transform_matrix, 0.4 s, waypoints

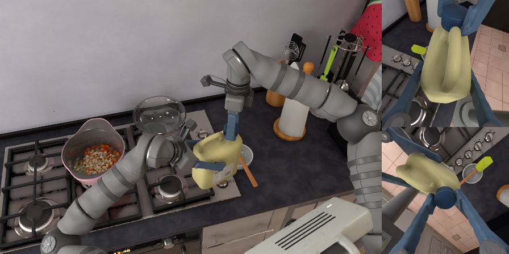R 531 5 339, -2 0 -100, 90 -43 -2, 43. L 508 72 254, 29 -73 -62, -93 -36 -2, 86. Camera -152 257 1122, 67 -12 -73, -18 -98 0
right matrix: 0.428 0.903 -0.022 0.531 0.904 -0.429 0.002 0.005 -0.008 -0.021 -1.000 0.339; gripper: 0.043
left matrix: 0.206 -0.933 0.295 0.508 -0.580 -0.359 -0.731 0.072 0.788 -0.021 -0.615 0.254; gripper: 0.086

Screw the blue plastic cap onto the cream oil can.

right matrix: 0.438 0.899 -0.001 0.531 0.899 -0.438 -0.004 0.005 -0.005 0.001 -1.000 0.339; gripper: 0.060
left matrix: 0.218 -0.933 0.285 0.508 -0.580 -0.359 -0.731 0.073 0.785 -0.006 -0.620 0.256; gripper: 0.081
